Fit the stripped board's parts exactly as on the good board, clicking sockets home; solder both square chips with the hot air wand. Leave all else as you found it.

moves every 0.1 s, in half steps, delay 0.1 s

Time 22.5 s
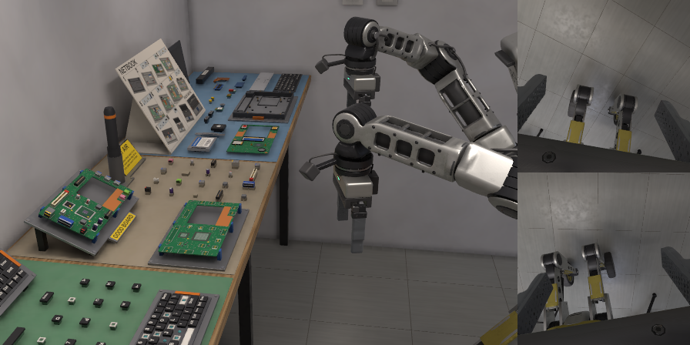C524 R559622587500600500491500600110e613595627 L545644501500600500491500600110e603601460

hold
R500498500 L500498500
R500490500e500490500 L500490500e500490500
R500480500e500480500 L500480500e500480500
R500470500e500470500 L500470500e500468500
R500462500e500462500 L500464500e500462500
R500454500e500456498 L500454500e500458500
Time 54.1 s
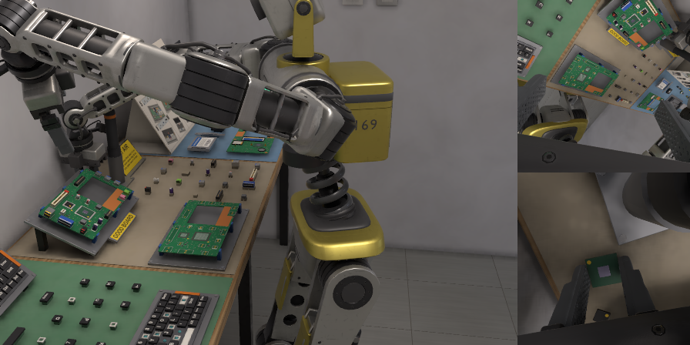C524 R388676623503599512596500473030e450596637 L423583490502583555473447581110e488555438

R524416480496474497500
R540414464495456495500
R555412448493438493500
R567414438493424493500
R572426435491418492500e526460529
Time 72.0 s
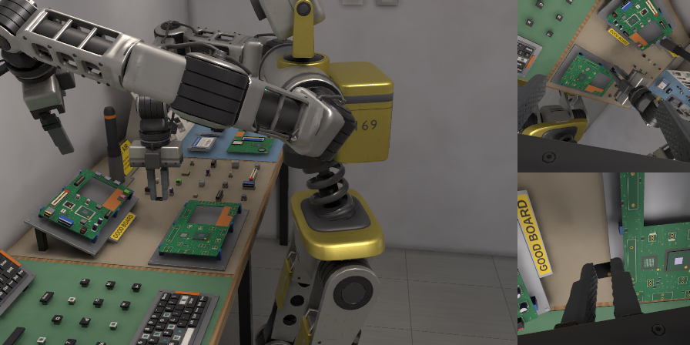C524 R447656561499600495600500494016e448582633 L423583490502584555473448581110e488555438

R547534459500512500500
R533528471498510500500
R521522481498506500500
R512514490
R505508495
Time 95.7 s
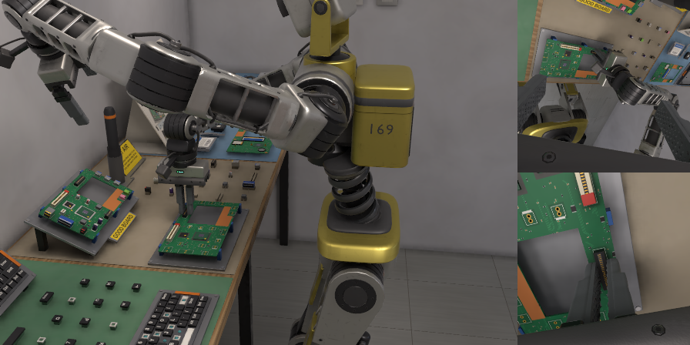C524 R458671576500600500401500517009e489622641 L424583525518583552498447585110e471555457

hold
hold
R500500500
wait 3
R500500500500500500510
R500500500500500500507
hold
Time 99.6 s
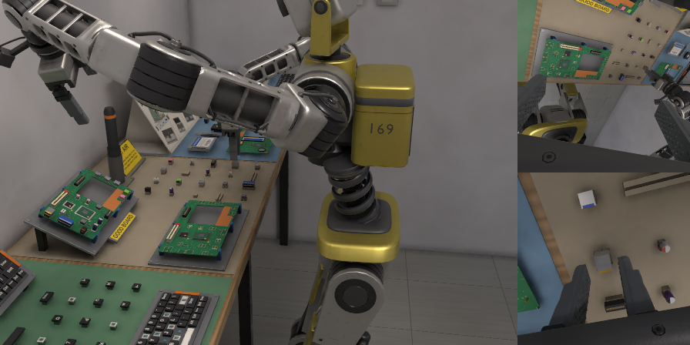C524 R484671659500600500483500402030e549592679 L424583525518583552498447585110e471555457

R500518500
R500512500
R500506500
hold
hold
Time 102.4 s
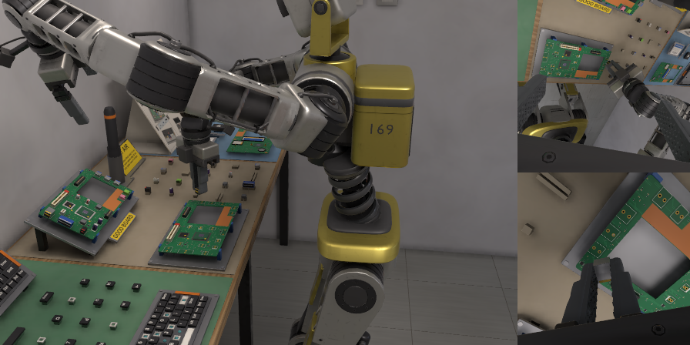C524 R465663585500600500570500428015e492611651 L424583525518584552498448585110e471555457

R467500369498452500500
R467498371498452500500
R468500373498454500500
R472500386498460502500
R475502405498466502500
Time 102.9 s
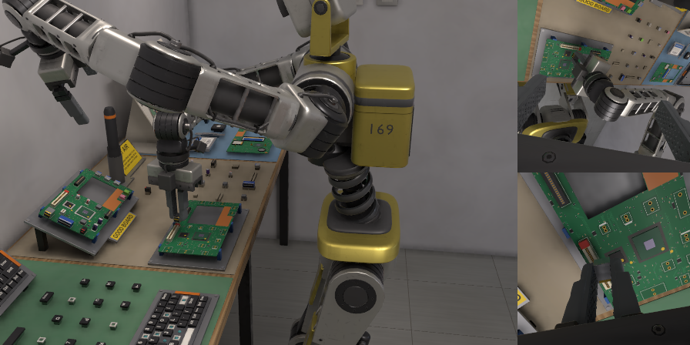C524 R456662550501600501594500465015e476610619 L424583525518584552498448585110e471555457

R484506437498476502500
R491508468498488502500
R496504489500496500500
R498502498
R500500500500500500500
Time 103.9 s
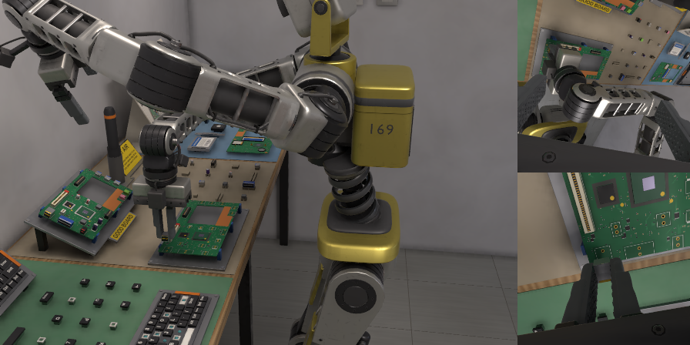C524 R452664535500600500599500483015e474609604 L424583525518583552498447585110e471555457

R500522500
R500516500
R500510500
R500508500
R500506500
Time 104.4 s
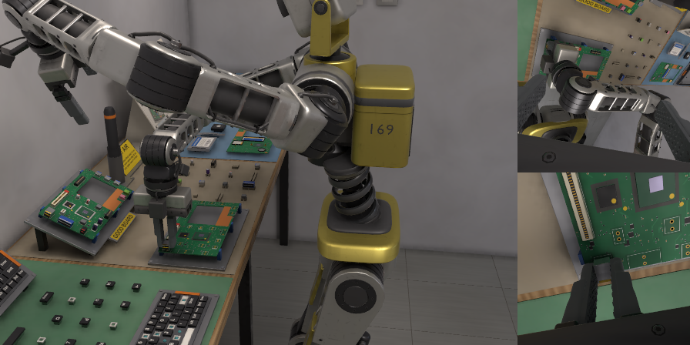C524 R452669535500600500599500483015e475611604 L424583525518583552498447585110e471555457

hold
hold
R500512500
R500520500
R500526500
R500532500
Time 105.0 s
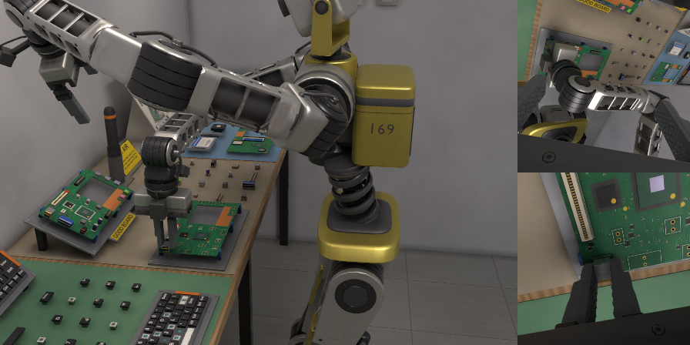C524 R452670535500600500599500483015e475611604 L424583526518584552498448585110e471555457

R500532500
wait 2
R500516500
R500504500
R500500500
R500498500
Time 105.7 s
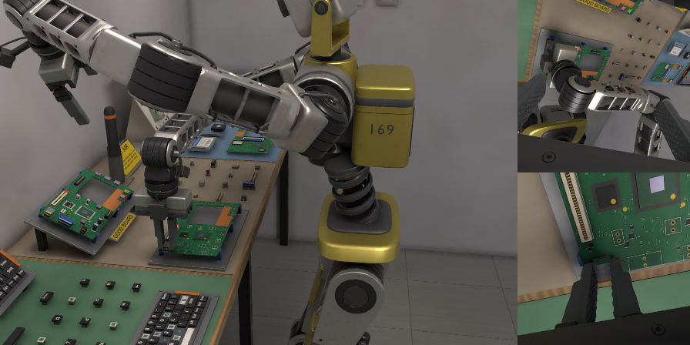C524 R452670535500600500599500483015e475612604 L424583525518583552498448585110e471555457

hold
hold
hold
R500496500500500500510
R500496500500500500507
R500498500
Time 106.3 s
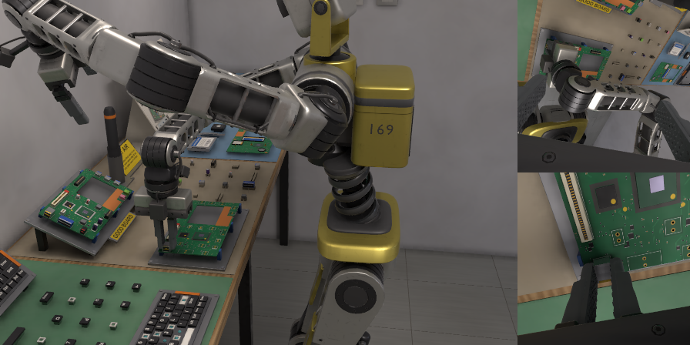C524 R452670535500600500599500483025e475611604 L424583525518583552498447585110e471555457

hold
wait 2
R500492502
R501482504500498500506
R509478520500490500500
R520480540500480500500
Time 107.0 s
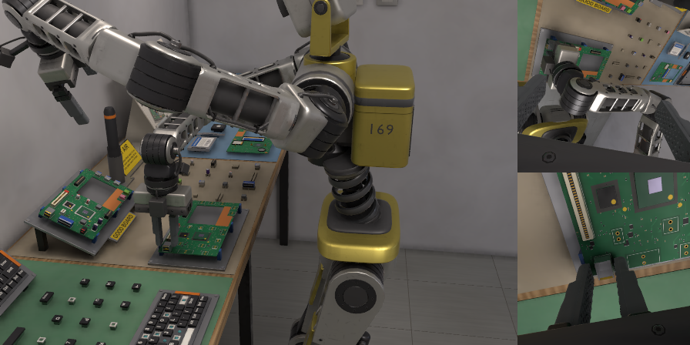C524 R452668536500600500599500484028e474610604 L424583525518583552498447585110e471555457

R533488570500464500500
R543496594500452500500
R551502608500444498500e526500612
R554502612500442498500
R556502615500440498500
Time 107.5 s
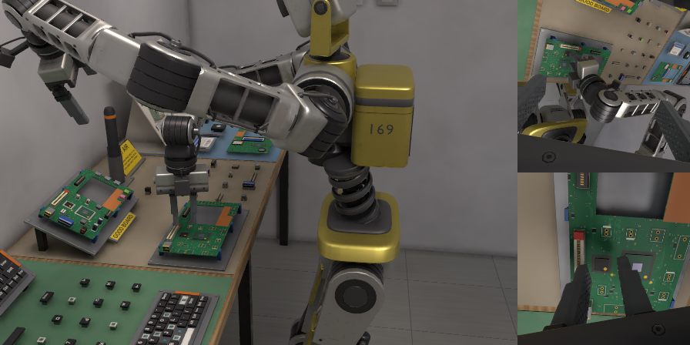C524 R462665555500600500598501518028e477609626 L424583525518583552498447585110e471555457

R556500617502440500500
R556500617502440500500
R556502617500440498500
R556502615500440498500
R554502614502440498500
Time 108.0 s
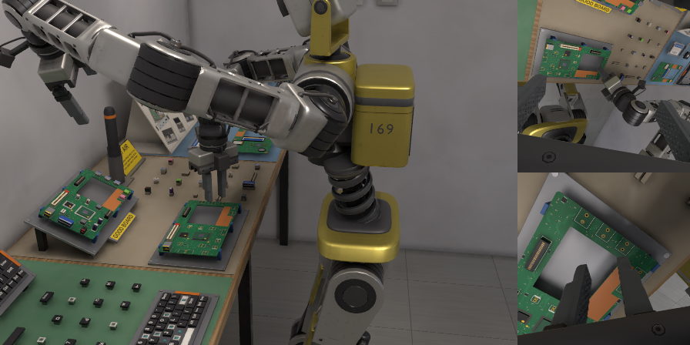C524 R477665586499600500574501567028e493604656 L424583525518583552498447585110e471555457

R554506614502440500500
R552512612500442500500
R548520599500448498500
R539524582502458498500
R524518553502472500500
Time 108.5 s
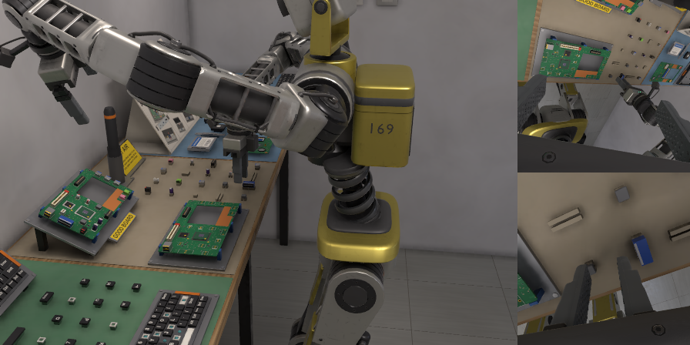C524 R491668615500600499530501595028e526596676 L424583526518583552498447585110e471555457

R513510529500486500500
R504506511500494498500
hold
hold
hold
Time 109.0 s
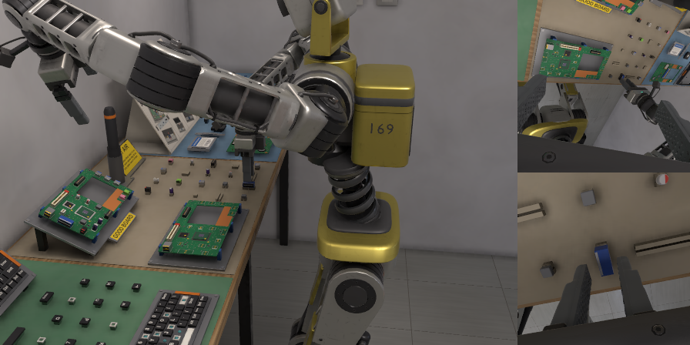C524 R494671623500600500517500599028e535595678 L424583525518583552498447585110e471555457

hold
R500510502
R500520502
R500522500
R500518500
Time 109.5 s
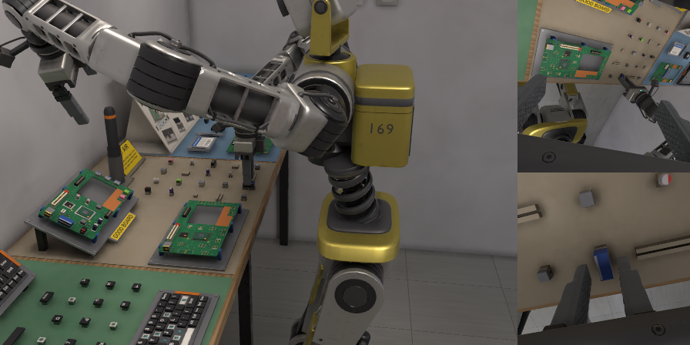C524 R494673623500600500517500599028e535595678 L424583525518583552498447585110e471555457

R500512500
R500506500
hold
hold
R500500500500500502472
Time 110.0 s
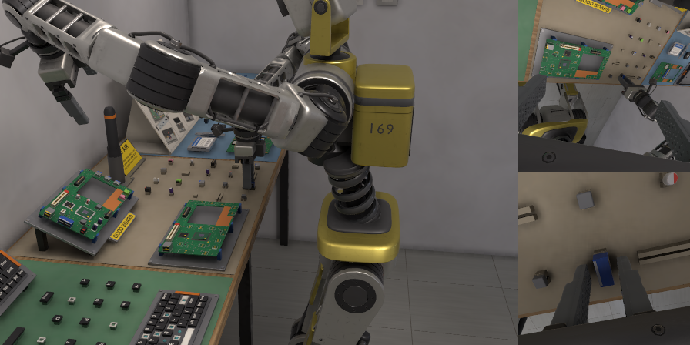C524 R494676623500600500517500599028e534596678 L424583525518583552498447585110e471555457

hold
R500500500500500500500
hold
hold
hold
R500492500
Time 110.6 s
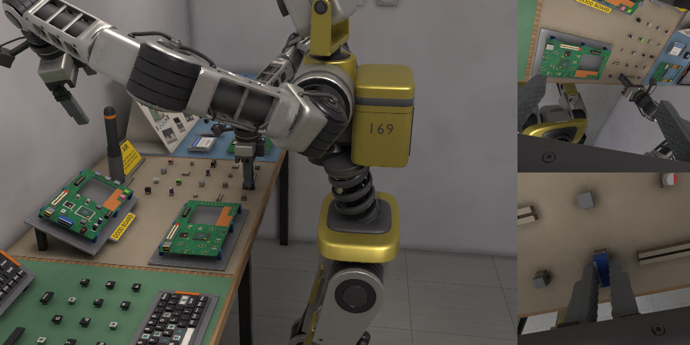C524 R494676623500600500517500599013e534596678 L424583525518583552498447585110e471555457

R498480498
R496458489
R490442474
R481448442e433496487
R470466412e386504469
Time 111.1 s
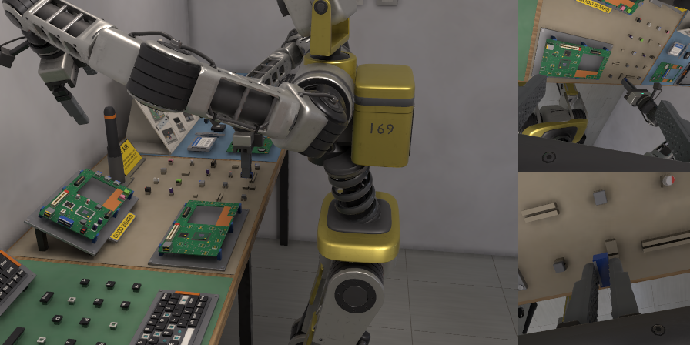C524 R493666619500600500517500599013e533595678 L424583525518583552498447585110e471555457

R461484392e361518446
R459494382e359526424
R458500377e369528409
R458500377e384522396
R458500375
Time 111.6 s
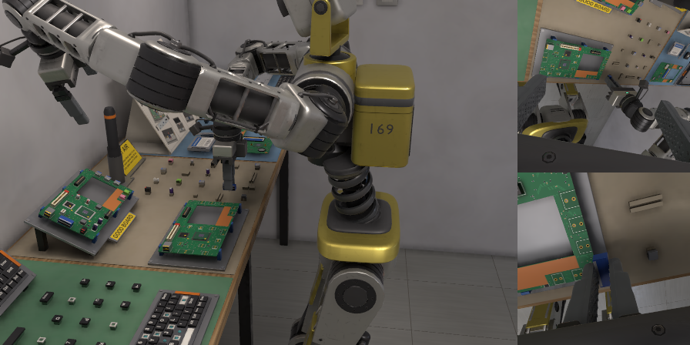C524 R482663589500600501517499599013e499599662 L424583525518584552498448585110e471555457

R458500375
R458500375
R456500377
R456500377
R457500379
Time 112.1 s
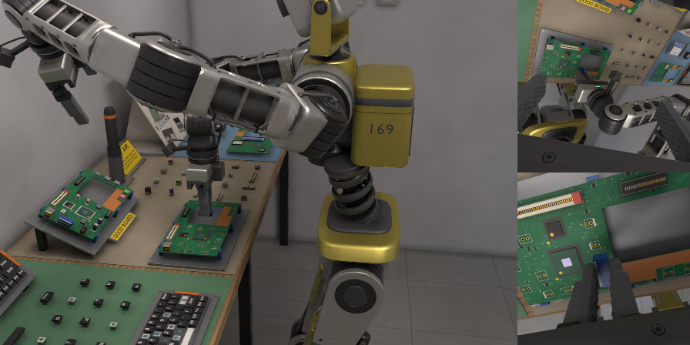C524 R470663556500600501517499598013e477603631 L424583525518584552498448585110e471555457

R463502393
R470504412
R479506442
R488508472
R493506491
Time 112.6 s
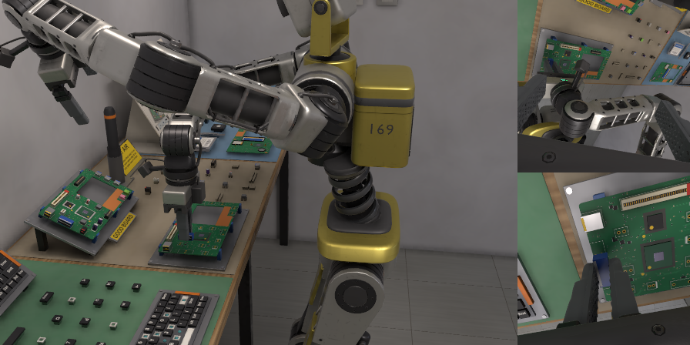C524 R463663533500600500517500599013e472604605 L424583525518583552498447585110e471555457

hold
hold
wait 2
R500510502
R502522502
R500526500
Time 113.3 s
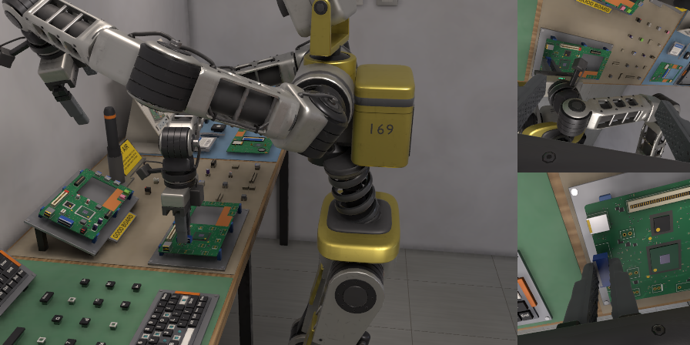C524 R462665533500600500517500599013e473604604 L424583525518583552498447585110e471555457

R500520500
R500516500
R500512500
R500508500
R500504500
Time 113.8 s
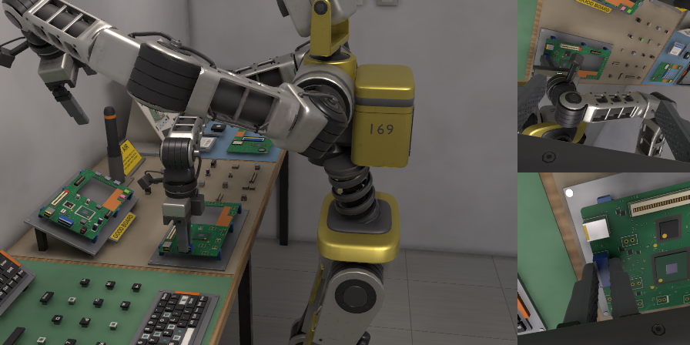C524 R462670533500600500517500599013e473607604 L424583525518583552498447585110e471555457

R500504500
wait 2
R500512500
R500520500
R500528500
R500532500
R500532500
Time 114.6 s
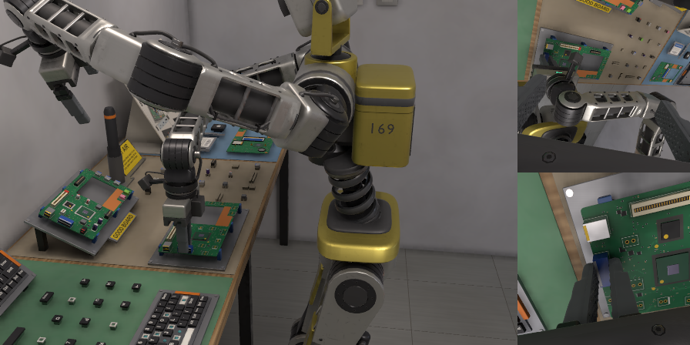C524 R462670533499600500517500599013e473607604 L424583526518584552498448585110e471555457

hold
hold
R500518500
R500506500
R500500500
R500498500
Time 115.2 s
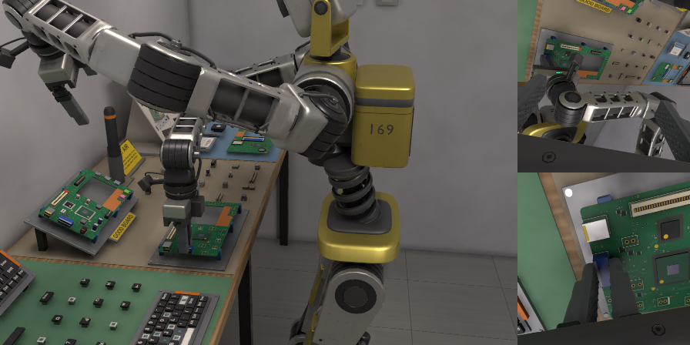C524 R462670533500600500517500599013e473607604 L424583525518583552498447585110e471555457

hold
hold
hold
R500498500500500500510
R500498500500500500507
hold
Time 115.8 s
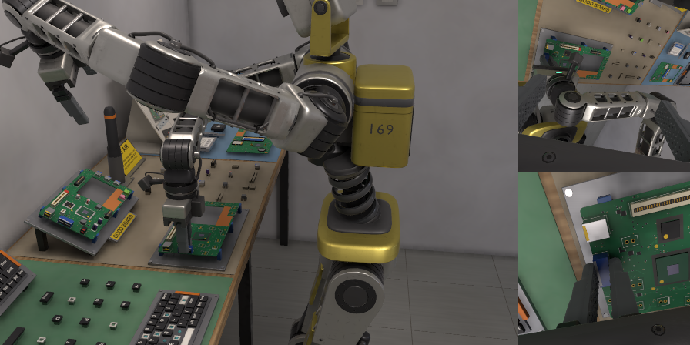C524 R462670533500600500517500599023e473607604 L424583525518583552498447585110e471555457

hold
R500500500
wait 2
R500490502
R497478506500502500508
R490476525500514500500
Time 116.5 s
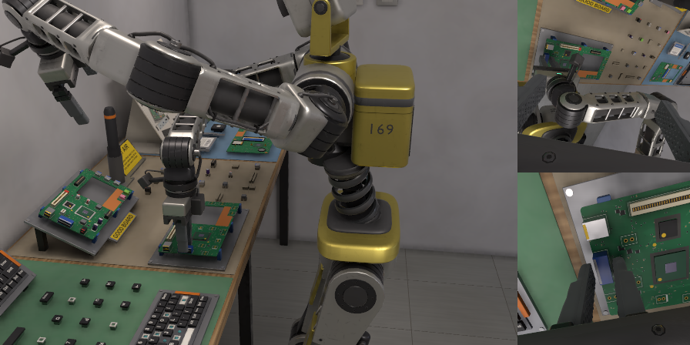C524 R462669533500600500517500599020e473607604 L424583525518583552498447585110e471555457

R480482547500526500500
R467490580500542500500
R456496604500556500500
R450500619500564500500
R449502625500566500500
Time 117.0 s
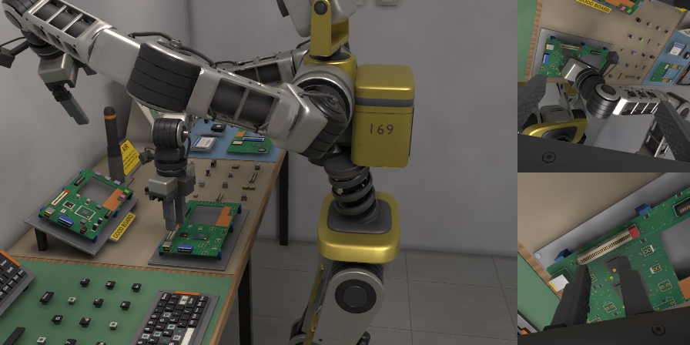C524 R454665552500600500551500586028e474604619 L424583525518583552498447585110e471555457

R449502625500568498500
R449502625500568498500
R447500625502566500500
R447500625502566500500
R447506625500566500500
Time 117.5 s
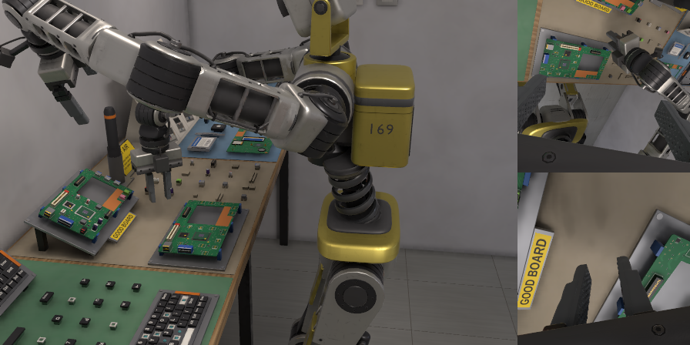C524 R440665586500600500592500540028e482603642 L424583525518583552498447585110e471555457

R449512623500566500500
R455520612502560500500
R462526593502550500500
R474522561500532500500
R487512532500516502500
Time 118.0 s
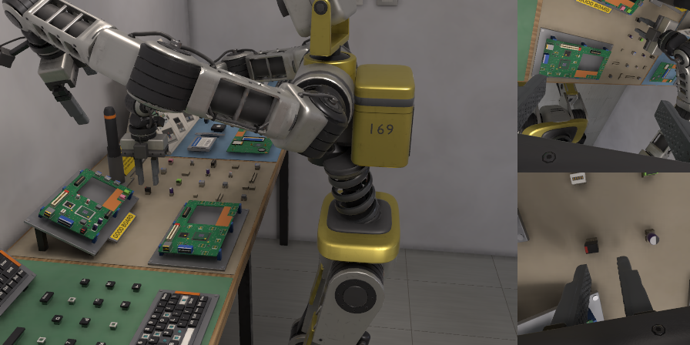C524 R429670615501600500599499487028e489604651 L424583525518583552498447585110e471555457

R496504512502506502500
hold
hold
hold
R498500500
hold
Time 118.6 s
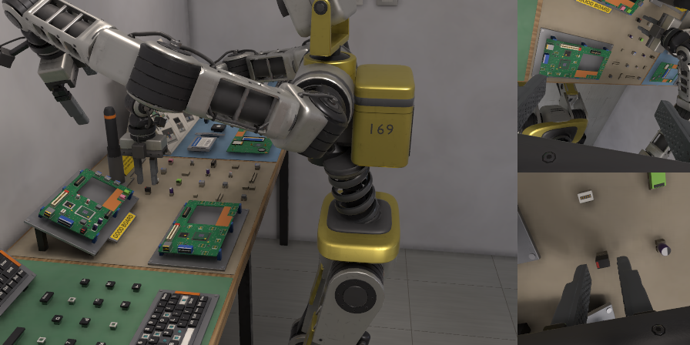C524 R428671617500600500599500483028e490604652 L424583525518583552498447585110e471555457

R500500500
hold
R500502500
R500512500
R500520500
R500522502
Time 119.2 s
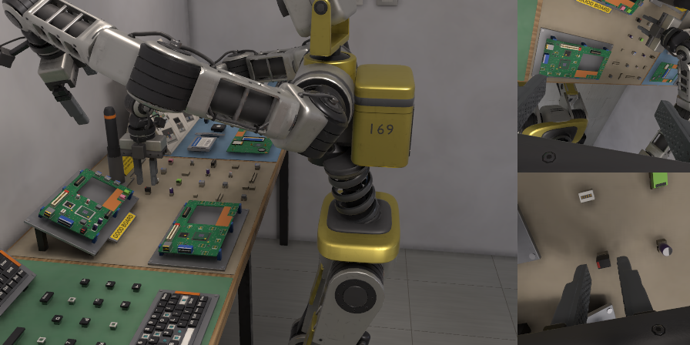C524 R427672617500600500599500483028e490605652 L424583525518583552498447585110e471555457

R500518502
R500512500
R500506498
hold
hold
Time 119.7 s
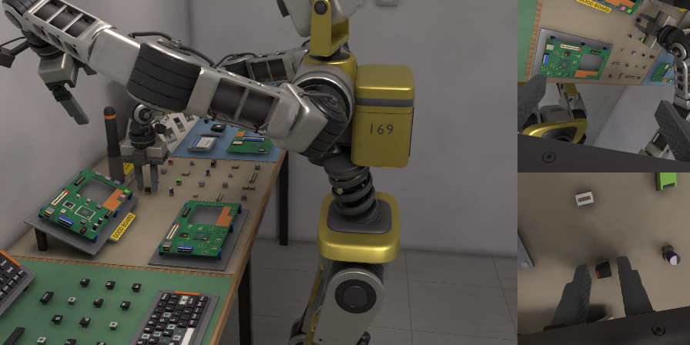C524 R427676617500600500599500483028e490606651 L424583525518583552498447585110e471555457

R500500500498500500472
hold
hold
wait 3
R500492500
R500478498
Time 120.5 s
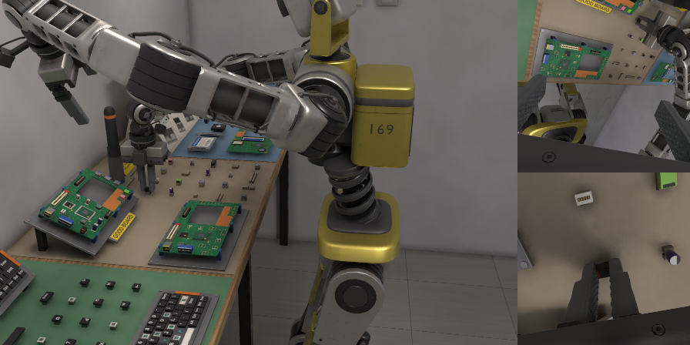C524 R427676617500600500599500483013e490606651 L424583525518583552498447585110e471555457

R506456489500494500500
R512440474500486500500
R530448444500472498500
R544466416500456498500
R556486396500446500500
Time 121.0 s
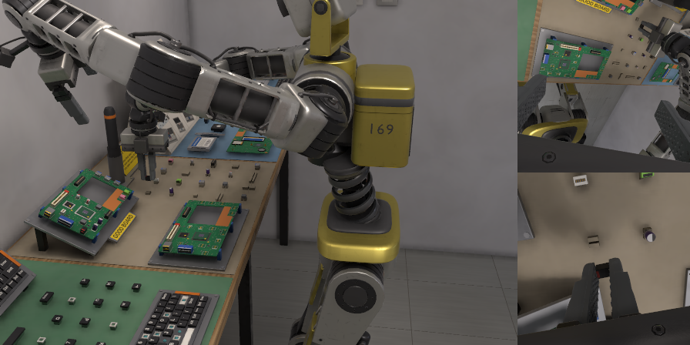C524 R431665611500600500600500494013e490602652 L424583525518583552498447585110e471555457

R559496386500442500500
R562500383500440500500
R562500383500438500500
R562500385500438498500
R562500383500440498500
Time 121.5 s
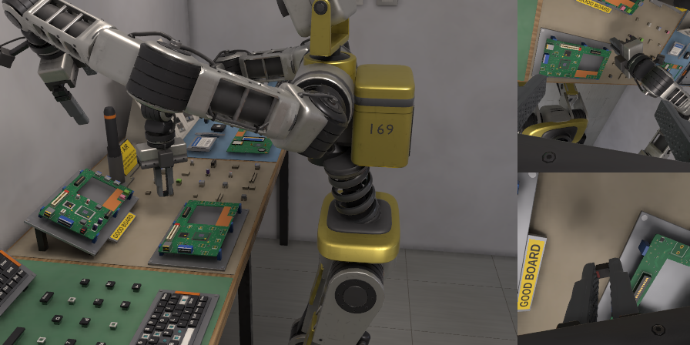C524 R446663581499600500589500546013e483603643 L424583525518583552498448585110e471555457

R562500383498440500500
R562500385498440500500
R560500384500440500500
R559500386500440500500
R554500397498446500500
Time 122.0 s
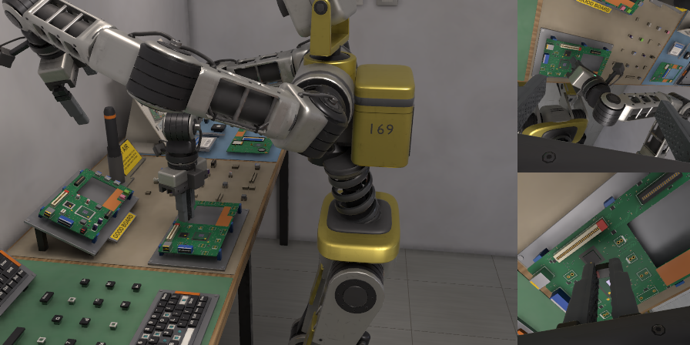C524 R463663550500600501550500587013e474604621 L424583525518584552498448585110e471555457

R544502416498456500500
R530506444500472500500
R515508470500486500500
R506506491498494500500
hold
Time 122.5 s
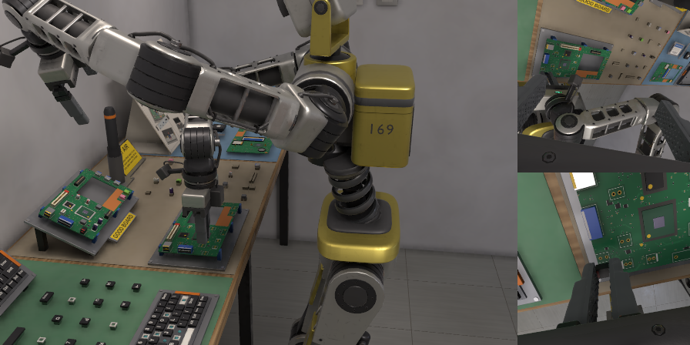C524 R473664531500600501518499598013e473605603 L424583525518583552498447585110e471555457

hold
hold
hold
R500510500
R500520500
R500524500
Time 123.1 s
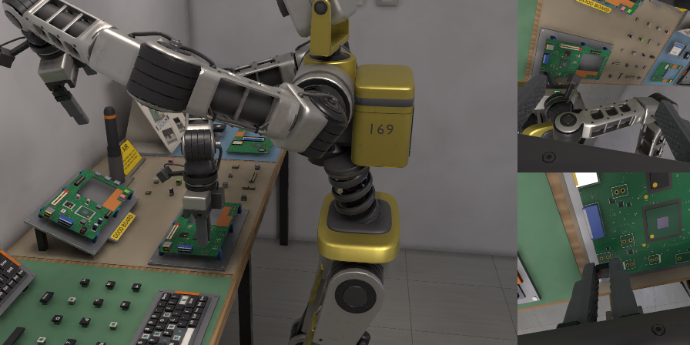C524 R473666531500600500517500599013e473605603 L424583525518583552498447585110e471555457

R500522500
R500516500
R500512500
R500508500
hold
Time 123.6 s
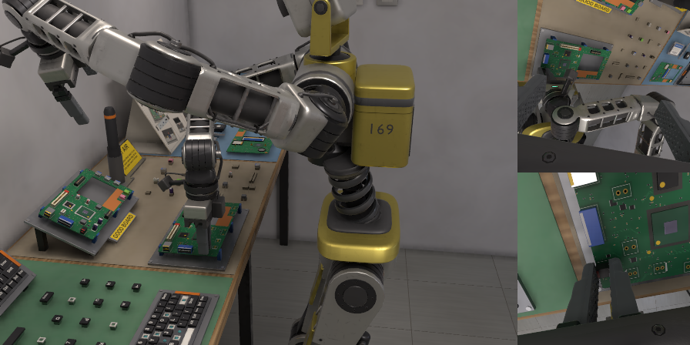C524 R473670531500600500517500599013e473608603 L424583525518583552498447585110e471555457

R500502500
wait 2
R500512500
R500520500
R500526500
R500530500
hold
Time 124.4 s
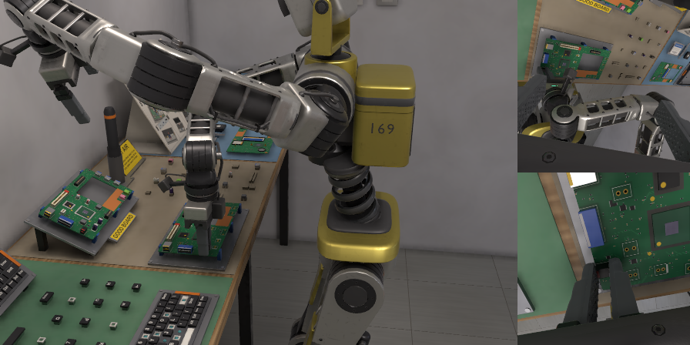C524 R473671531500600500517500599013e474608603 L424583526518584552498448585110e471555457

hold
hold
R500514500
R500504500
R500500500
R500498500
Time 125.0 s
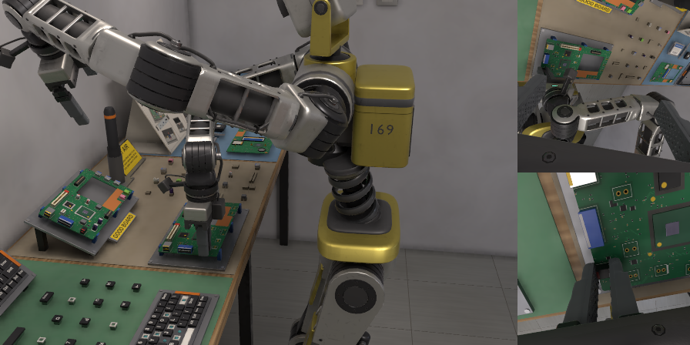C524 R473671531500600500517500599013e474608603 L424583525518583552498448585110e471555457

hold
hold
hold
R500498500500500500510
R500498500500500500507
R500498500
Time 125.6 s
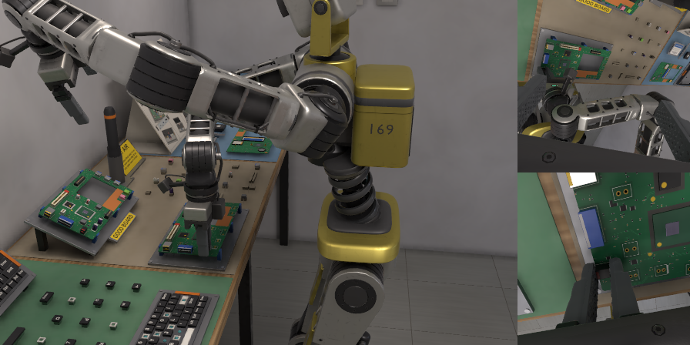C524 R473671531500600500517500599023e474608603 L424583525518583552498447585110e471555457

hold
hold
hold
R500490500
R500480502500502500508
R497474516500508500500e497492516
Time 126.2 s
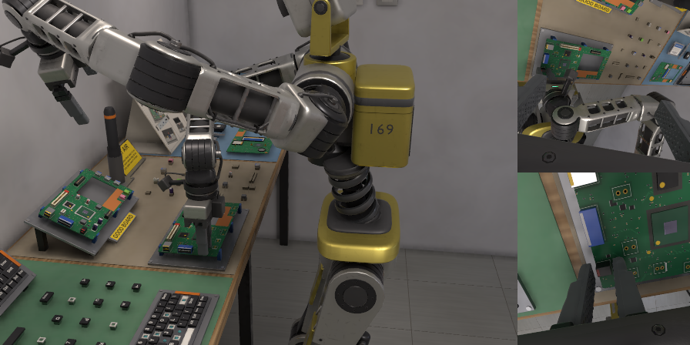C524 R473669531500600500517500599024e473607603 L424583525518583552498447585110e471555457

R496476536500516500500e500498538
R492486570500532500500
R488496599500546500500
R486500619502554500500
R485500627500558498500
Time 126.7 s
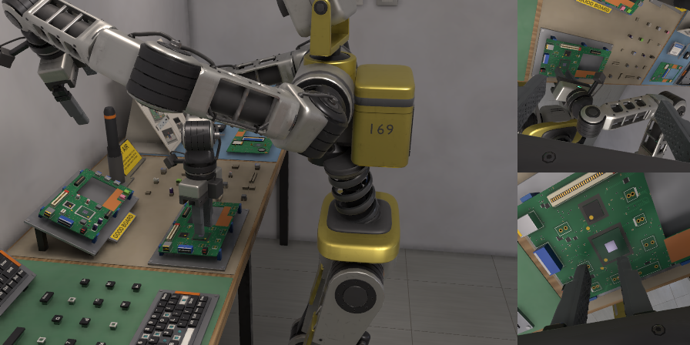C524 R471665548500600500543501590028e474606617 L424583525518583552498447585110e471555457

R485500629500560498500
R487500630500560500500
R487500630502560500500
R487502630502560498500
R485502629500560498500
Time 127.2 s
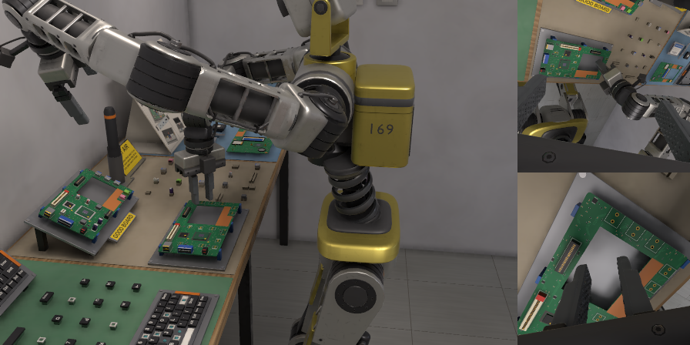C524 R467665583500600500584500554028e487605649 L424583525518583552498447585110e471555457

R485504629500560500500
R487510630502560500500
R487518626502558500500
R487524613502552500500
R489528593500544500500
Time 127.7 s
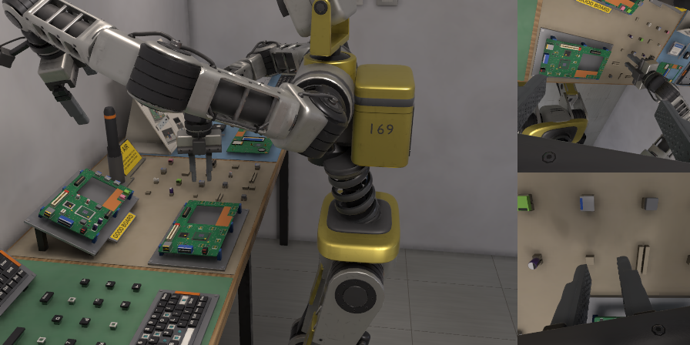C524 R464668617500600500600500502028e509602669 L424583525518583552498447585110e471555457

R492520560500528500500
R497512532502514500500
hold
R500502502500502500500
R500500500
